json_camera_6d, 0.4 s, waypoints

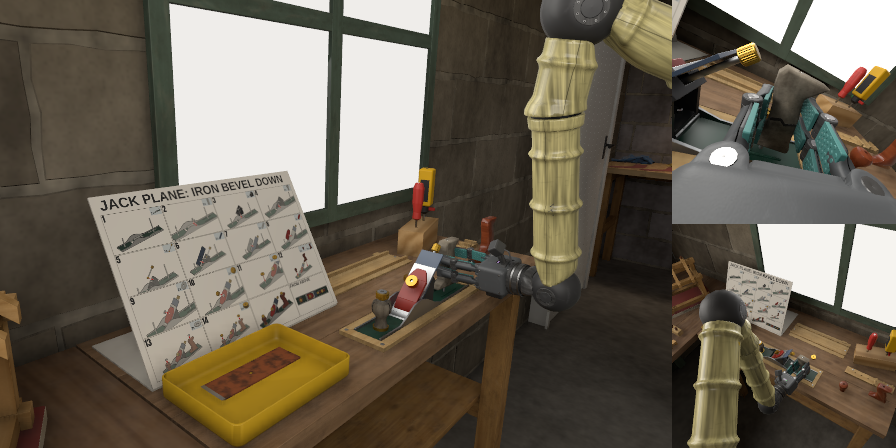R 252 83 1081, -69 -16 71, 71 -32 62, 38. Base. Camera 426, 3 -97 -26
{"arm": {"position": [0.252, 0.083, 1.081], "rotation": [-0.130, -0.933, -0.336, 0.714, -0.323, 0.621], "gripper": 0.038}, "base": [0.000, 0.000, 0.000]}

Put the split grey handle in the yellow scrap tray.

{"arm": {"position": [0.249, -0.046, 1.038], "rotation": [-0.069, -0.959, -0.275, 0.721, -0.239, 0.651], "gripper": 0.025}, "base": [0.000, 0.000, 0.000]}
